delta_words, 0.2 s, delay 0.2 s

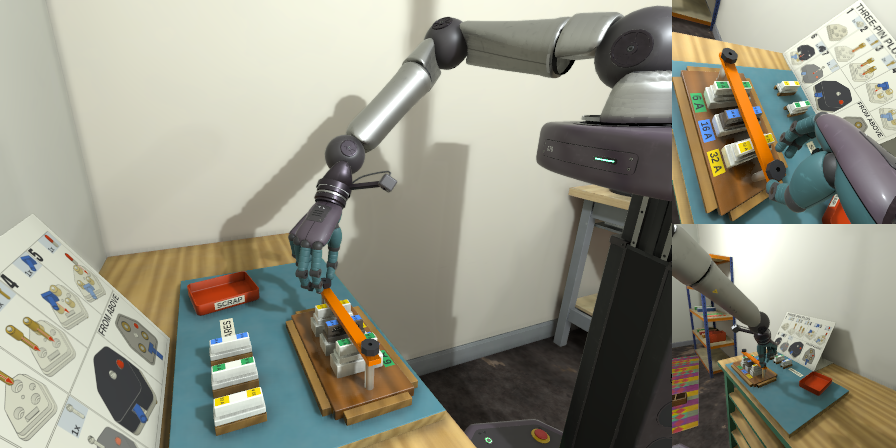R -28 309 593, 0 100 0, -50 0 -86, 36, tips 15 22 124, 24 72 125, 6 72 125, -10 40 62, -21 40 56. Camera 1180, 0 33 95, 100 1 0

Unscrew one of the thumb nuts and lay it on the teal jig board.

R left 31 up 1 near 14 cw 8t500500500i500500500m500500500r500500503l500500502
